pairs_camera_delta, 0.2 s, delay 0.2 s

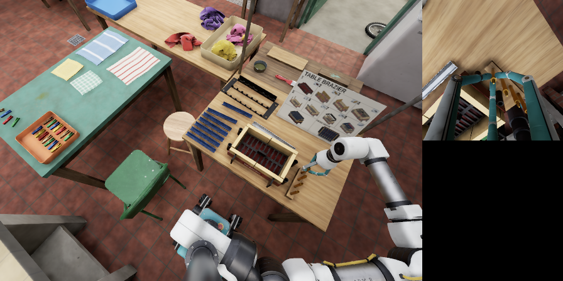R 493 146 890, 0 41 91, -34 86 -38, 9, tips 0 -9 199, 10 6 199, -10 6 199. Base. Camera 971, -1 -41 -91

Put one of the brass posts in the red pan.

position x=-3 y=-23 z=-37 rotation rx=+0.0 ry=-1.5 rz=-0.7 grip=-2 thumb thumb_x=+0 thumb_y=+15 thumb_z=-5 index index_x=-20 index_y=-12 index_z=-9 middle middle_x=+19 middle_y=-13 middle_z=-9
